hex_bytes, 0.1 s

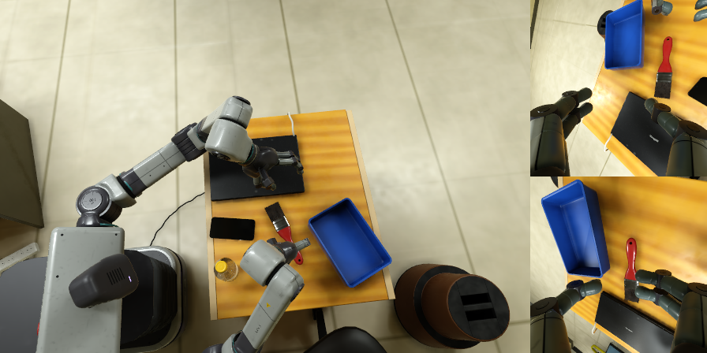R 72 926 114, 35 91 21, -83 41 -39, 40, tips 0 -29 130, 12 28 130, -12 28 130. L 49 819 300, 59 81 -6, -75 52 -41, 74, tips 0 46 145, 12 -45 147, -12 -45 147. Camera 1089, 0 94 35, 100 0 0

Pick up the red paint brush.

80480D82F7A57FA807AE480080080080080080080080080080080080080080080069B800800800800800800800800800
